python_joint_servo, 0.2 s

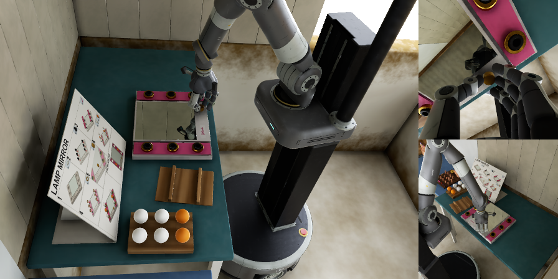R joints -8 32 -50 140 42 33 52, 314 -214 904, -4 -2 -100, -82 -57 5, 22, tips 0 -22 175, 30 16 176, 0 24 178, -30 16 176. Torso joints 813. Base. Camera 745 837 1923, -29 -62 -73, -94 31 11
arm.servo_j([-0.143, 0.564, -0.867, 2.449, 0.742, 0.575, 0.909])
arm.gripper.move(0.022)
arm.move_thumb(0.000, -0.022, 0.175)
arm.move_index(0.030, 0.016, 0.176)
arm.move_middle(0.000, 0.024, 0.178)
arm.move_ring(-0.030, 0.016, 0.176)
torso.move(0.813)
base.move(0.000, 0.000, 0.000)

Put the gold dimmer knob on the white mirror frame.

arm.servo_j([-0.126, 0.571, -0.848, 2.450, 0.763, 0.562, 0.895])
arm.gripper.move(0.020)
arm.move_thumb(0.000, -0.021, 0.174)
arm.move_middle(0.000, 0.025, 0.178)
